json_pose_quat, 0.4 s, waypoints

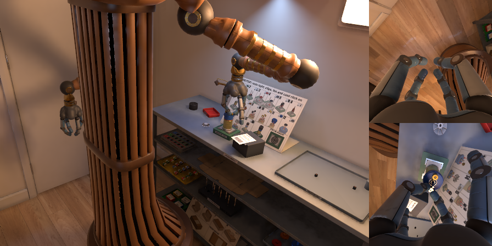R 495 -144 944, 0 0 -100, 90 -44 0, 7, tips 0 -14 177, 119 0 176, -2 13 178, -117 0 176. L -115 559 702, 0 0 -100, 99 17 0, 30, tips 0 25 179, 24 0 179, 0 -25 179, -25 0 179. Base. Camera -653 -1022 1589, 60 66 -45, 76 -65 5
{"right": {"position": [0.495, -0.144, 0.944], "rotation": [0.002, 0.848, 0.529, -0.001], "gripper": 0.007, "thumb": [0.000, -0.014, 0.177], "index": [0.119, 0.000, 0.176], "middle": [-0.002, 0.013, 0.178], "ring": [-0.117, 0.000, 0.176]}, "left": {"position": [-0.115, 0.559, 0.702], "rotation": [0.001, -0.643, -0.766, 0.000], "gripper": 0.030, "thumb": [0.000, 0.025, 0.179], "index": [0.024, 0.000, 0.179], "middle": [0.000, -0.025, 0.179], "ring": [-0.025, 0.000, 0.179]}, "base": [0.000, 0.000, 0.000]}

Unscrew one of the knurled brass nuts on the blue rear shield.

{"right": {"position": [0.495, -0.143, 0.944], "rotation": [-0.003, 0.560, 0.828, 0.001], "gripper": 0.000, "thumb": [0.000, 0.004, 0.167], "index": [0.116, 0.000, 0.177], "middle": [0.002, -0.013, 0.159], "ring": [-0.116, 0.000, 0.177]}, "left": {"index": [0.025, 0.000, 0.179], "middle": [0.000, -0.024, 0.179], "ring": [-0.024, 0.000, 0.179]}}
